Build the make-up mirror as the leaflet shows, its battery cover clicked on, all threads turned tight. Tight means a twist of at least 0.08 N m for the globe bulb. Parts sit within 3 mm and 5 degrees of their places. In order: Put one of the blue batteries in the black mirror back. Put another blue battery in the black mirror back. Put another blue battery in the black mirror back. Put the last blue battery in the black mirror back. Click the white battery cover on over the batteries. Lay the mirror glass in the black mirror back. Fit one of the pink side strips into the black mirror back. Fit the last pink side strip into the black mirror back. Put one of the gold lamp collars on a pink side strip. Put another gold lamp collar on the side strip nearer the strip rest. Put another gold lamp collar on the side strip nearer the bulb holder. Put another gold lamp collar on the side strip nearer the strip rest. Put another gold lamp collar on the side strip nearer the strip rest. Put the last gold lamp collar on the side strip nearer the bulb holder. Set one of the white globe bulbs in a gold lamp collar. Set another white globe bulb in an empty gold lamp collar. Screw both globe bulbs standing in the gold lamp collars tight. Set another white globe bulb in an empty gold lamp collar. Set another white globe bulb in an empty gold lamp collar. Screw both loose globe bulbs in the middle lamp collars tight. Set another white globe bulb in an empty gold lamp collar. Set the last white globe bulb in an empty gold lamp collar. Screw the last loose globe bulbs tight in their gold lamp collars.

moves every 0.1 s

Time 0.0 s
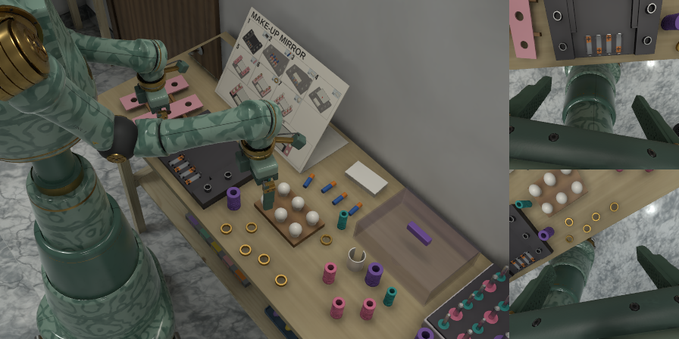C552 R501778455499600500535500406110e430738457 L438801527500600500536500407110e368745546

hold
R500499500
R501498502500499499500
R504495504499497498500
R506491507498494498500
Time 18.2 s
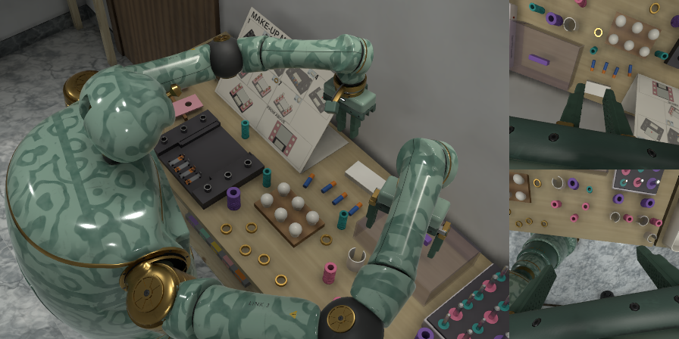C552 R566745402500600500585500447110e531703340 L553770488508599491431512571026e483737516

hold
hold
R499501500 L499501500
R499504500e500503500 L499504500e501504501
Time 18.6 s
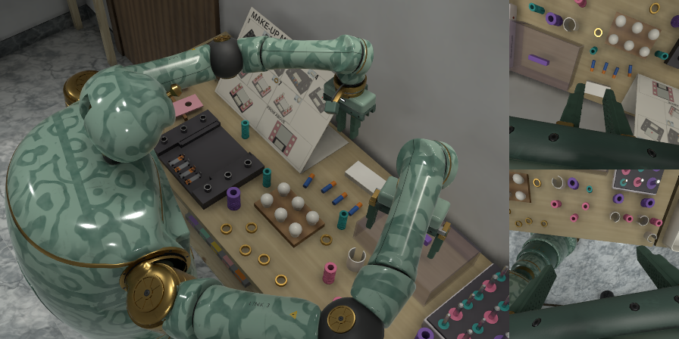C552 R566745402500600500585500447110e531703340 L553771488508599491431512571026e483737516

R500509500e501507500 L500509500e501508503
R500515500e502513500 L500515500e502513504
R500519500e503518500 L500519500e502518505
R500522500e504521499 L500523500e503522505
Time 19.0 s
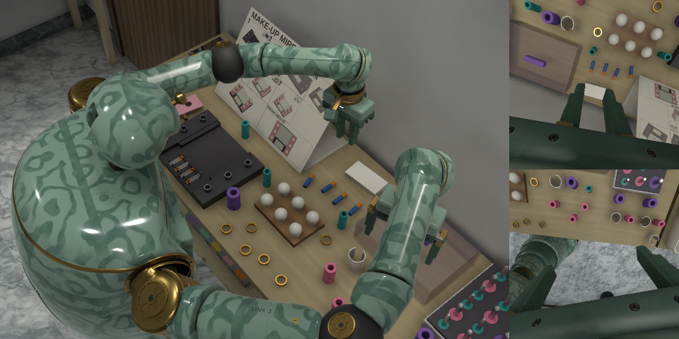C552 R566752402500600500585500447110e532708339 L553778488508599491431512571026e483742517

R500526500e504523499 L500526500e503524505
R500525500e504523499 L500525500e503523506
R500524500500500501500e504523499 L499524500e503523506
R500520500e504521500 L499521500500500501500e503521506
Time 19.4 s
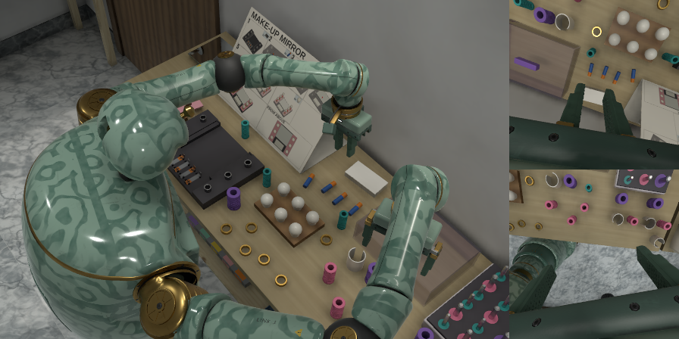C552 R566762402499600500584501446110e534718339 L553788489508599491431512571026e484752520

R499520500e504521499 L500520500e504521506
R499523500e504523499 L500523500e504523507
R500525500e505524499 L500524500e503524508
R500523500e505524499 L500523500e503523508
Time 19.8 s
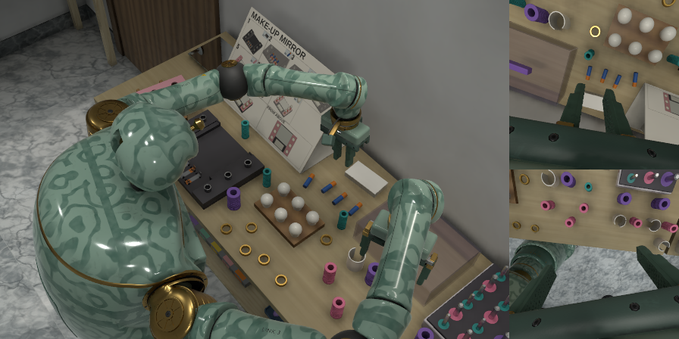C552 R567772402499600500585501447110e535727338 L554798489507599491431511571026e486762523

R499523500e505524499 L499523500e503523508
R499521500e505523499 L499522499e504522508
R500522500e505522499 L500521499e504522508
R500525500e506524498 L500524500e504524508
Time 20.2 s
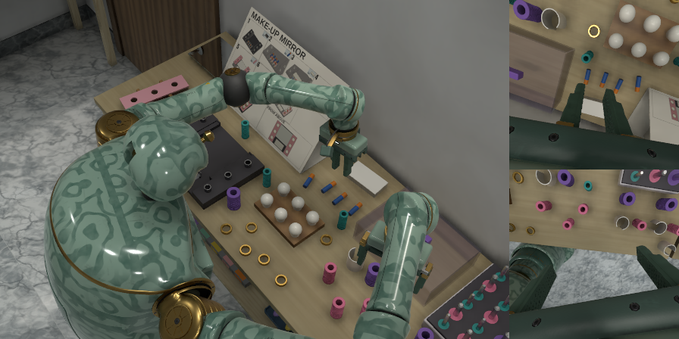C552 R566782402499600500585501447110e537737337 L554807488507599491431511571026e487771526

R500523500e505523498 L499523500e504523508
R499521500e505523499 L499521500e504521508
R499521499e505523499 L499521500499500500500e504521508
R499521499e505522498 L500521500e504520508
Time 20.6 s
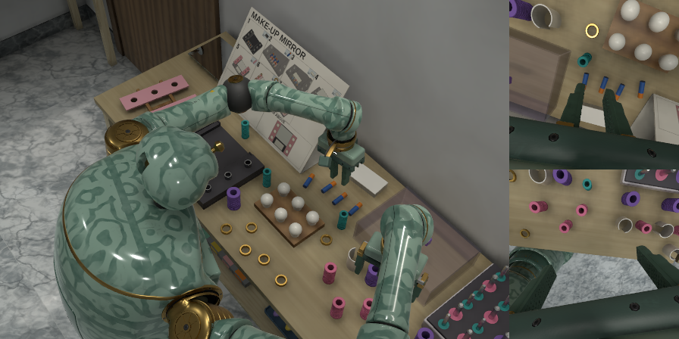C552 R567791402499600500584501446110e540747336 L553817489507599491431512571026e489780529

R500520500e505521499 L500520500e505519508
R499521500e506523499 L499521500e505520508
R499521500e506522499 L499521500e505520508
R499520499e505522498 L499520500e505519508
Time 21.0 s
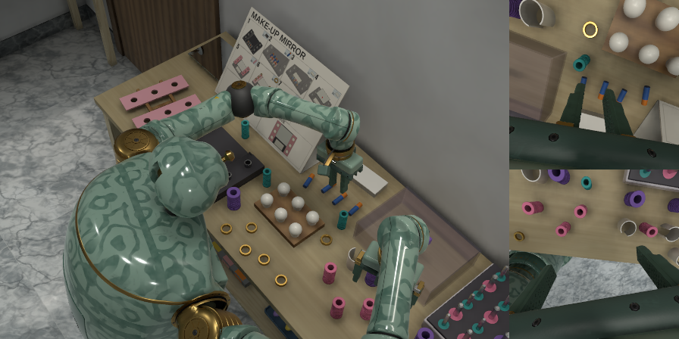C552 R566800402499600500585501447110e542756336 L553826489507599491431512571026e491789533

R499521499e505522498 L499520499e506519508
R499520500e505522499 L499519499e506518508
R499517500e505521499 L499517500e506516508
R498512499e504517499 L499512500e505511507
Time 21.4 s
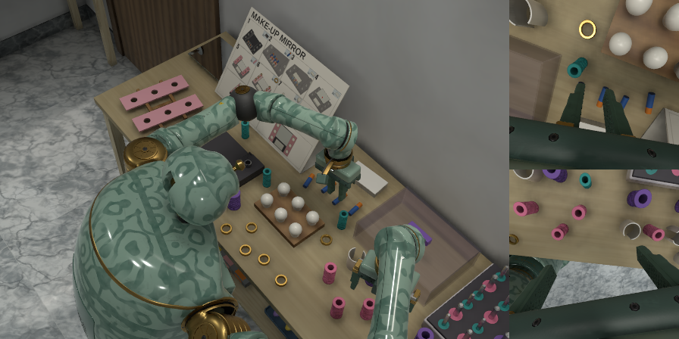C552 R566808402499600500584501447110e544765335 L553833489507599491431512571026e493796536

R498507499500500499500e502511499 L499506499e503505505
R498502499 L498501499501500499500e501500503
Le499499501
hold
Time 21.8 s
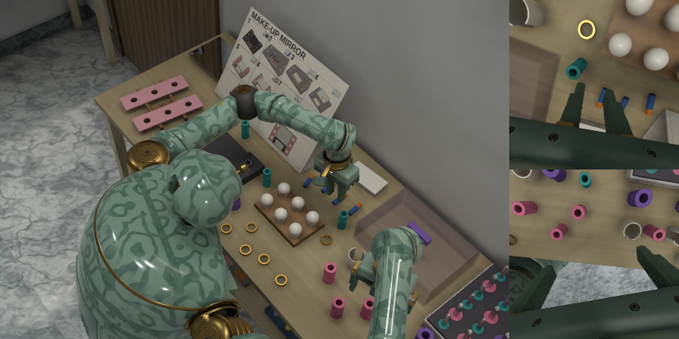C552 R566808402500600500585500447110e544768334 L553834488508599492431512571026e494797538

hold
hold
L513501506
L526501513
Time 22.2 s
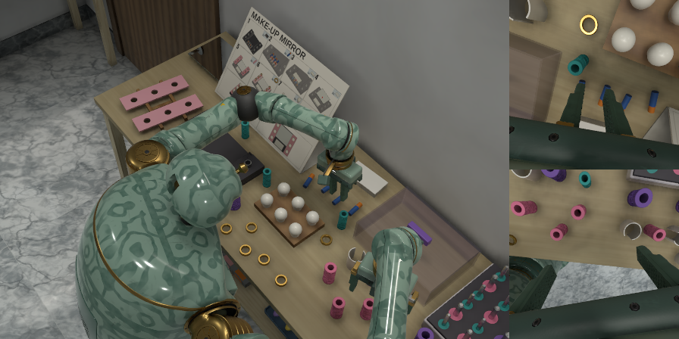C552 R566808402500600500585500447110e544768334 L556834490508599492431512571026e494797537

L533501515
L531500515
L519500509
hold
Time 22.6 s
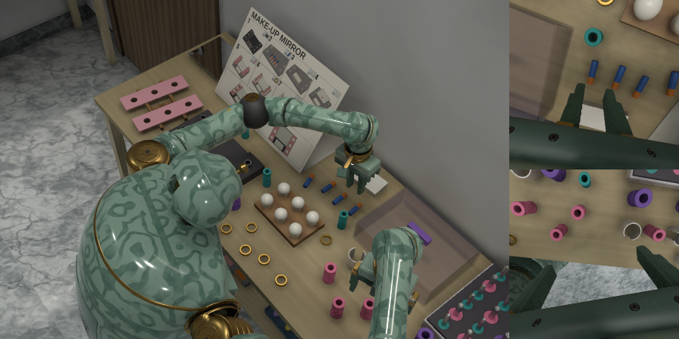C552 R566809402500600500585500447110e544768334 L567835495508599491431512571026e499798531

L500500500
hold
L500503500
L503519498
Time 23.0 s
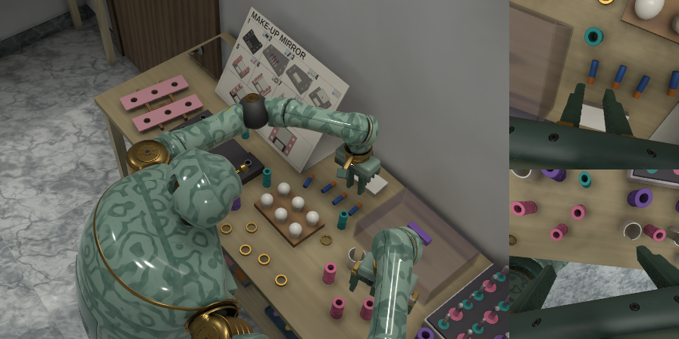C552 R566809402500600500585500447110e544768334 L567836495508599491431512571026e499798531

L505537496
L505545495
L504542496
L502530497
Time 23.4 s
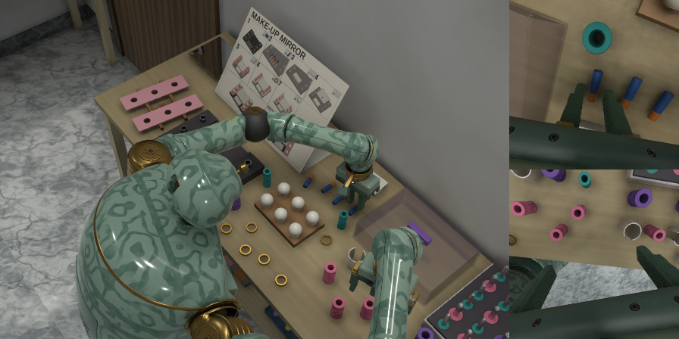C552 R566809402500600500585500447110e544768334 L569853493508599491431512571026e500808529

L501520498
L500509499
hold
hold
hold
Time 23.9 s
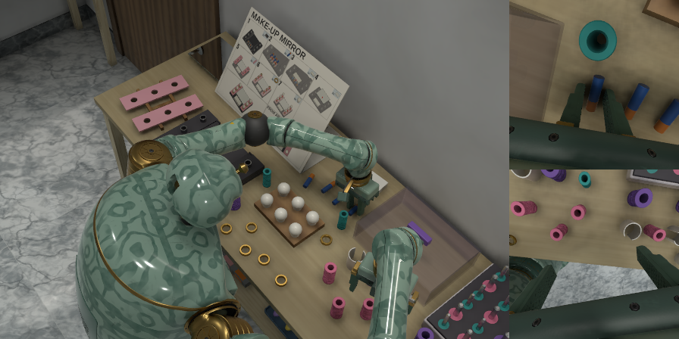C552 R566809402500600500585500447110e544768334 L569857493508599491431512571026e499812528

L500500500500500500474
hold
hold
hold
R499499500
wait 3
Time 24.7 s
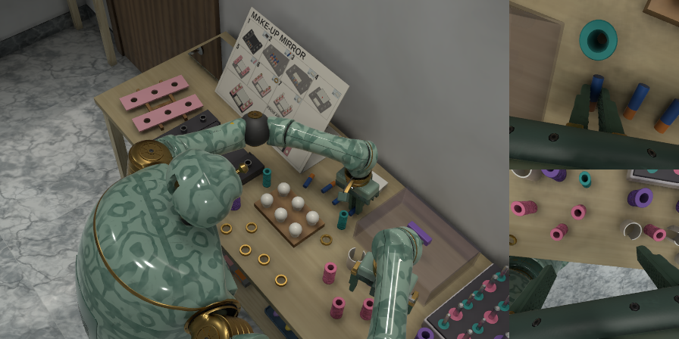C552 R566809402500600500585500447110e544768334 L569857493508599491431512571013e499812528

R515511492500514500460 L498487501
R530523483500527500460 L497472502
R538530478500533500460 L496455503
R538529478500534499460 L493449502500501500500
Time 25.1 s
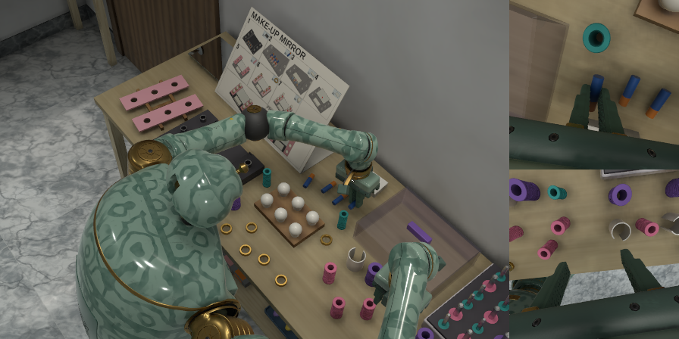C552 R576816396499600500565500424063e545772332 L568847494508599492431512571013e499806530

R538528479500534499463 L481458491500510502500
R536527479500533499500 L467473478501520504500
R524518486500521499500 L458488468502527505500
L454495464503530506500
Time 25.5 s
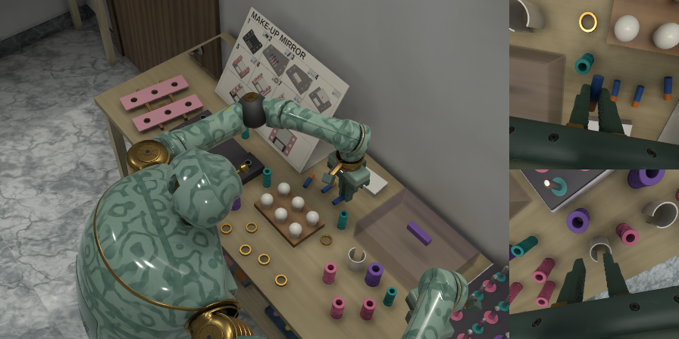C552 R590827389499600500528500404026e546777332 L557834486503600492449509586013e498798532

R500500499500501499500 L452499463503532507500
R499499500 L452499463503532507500
L452500462502532506500
L455499465502530506500
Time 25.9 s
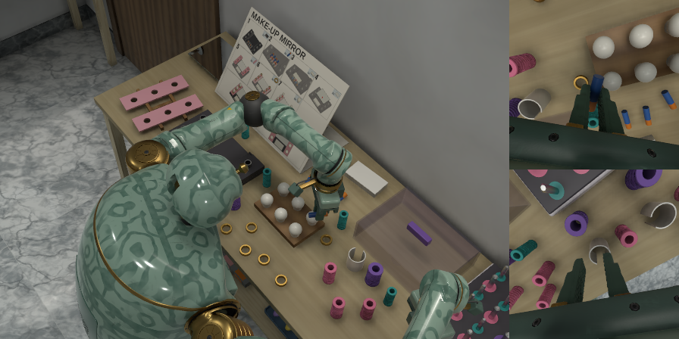C552 R590827388500600500527500404026e546777331 L540834473494600497486502599013e500795530

L471500478501519504500
L488500491
L497501498500501501500
L499500500
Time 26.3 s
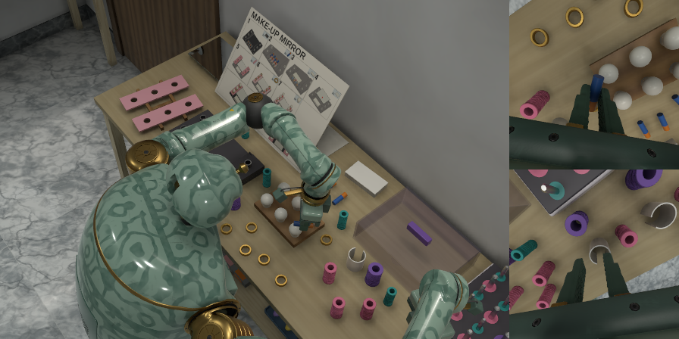C552 R590827389500600500527500404026e546777332 L530834466489599501508500600013e501794528

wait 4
R499499500
hold
hold
B500501503
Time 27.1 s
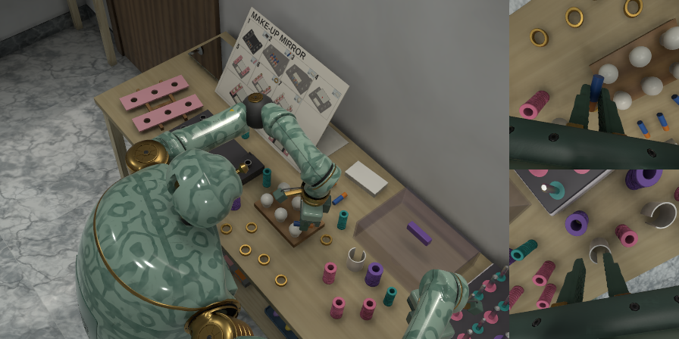C552 R590827389500600500527500404026e546777331 L530834466489599501508500600013e501794528

B499503511
B497506522
B496509535
B495512546
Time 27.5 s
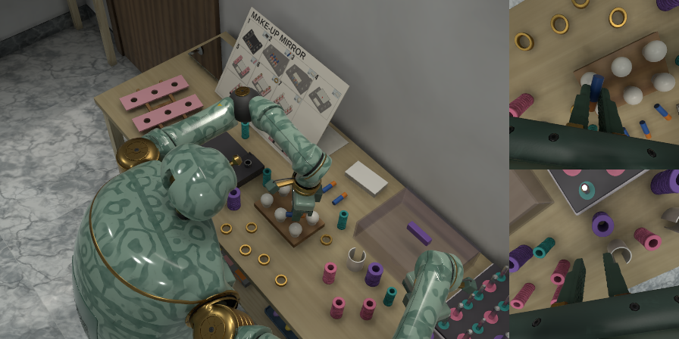C552 R589827403500600500535500406026e549777340 L524834475489599500501500600013e493794533

B493514556
B492516565
B491518572
R499498500 L499499500 B491520577
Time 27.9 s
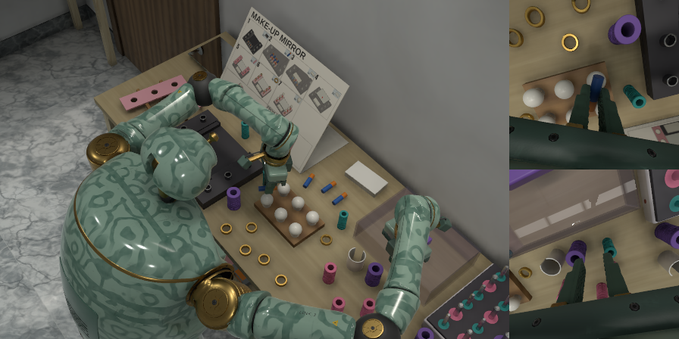C552 R583827438500600500552500414026e555777367 L505834497489599498482500598013e466794547

B490521580
B490521582
B490520580
B490520578
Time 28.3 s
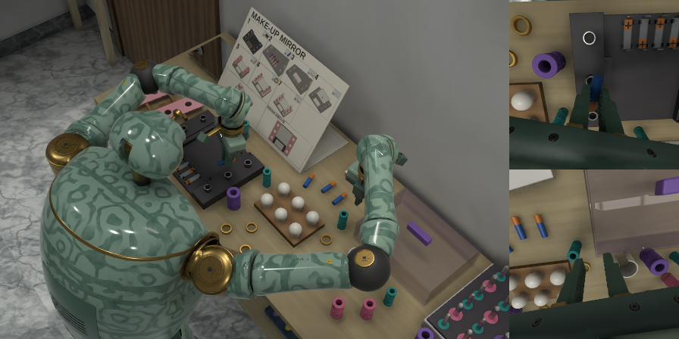C552 R566827480500600500570500429026e555777404 L477834519490599495459500591013e427794558

B490519574
B492517566
B493515559
B494513548
